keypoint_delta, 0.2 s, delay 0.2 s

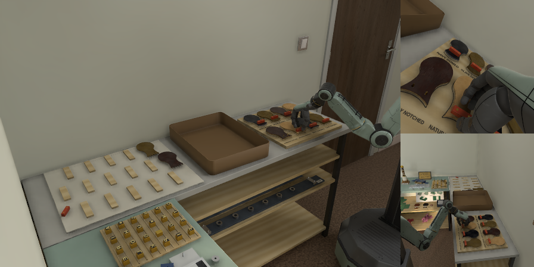R 518 820 1674, 0 100 0, -50 0 87, 26, tips 19 33 149, 31 79 150, 8 79 150, -13 50 76. Base. Camera 879, -1 45 89, 100 2 0

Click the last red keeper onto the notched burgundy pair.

R490447496505499498493499501t500499500i500501500m500500500r500498503 B500500500
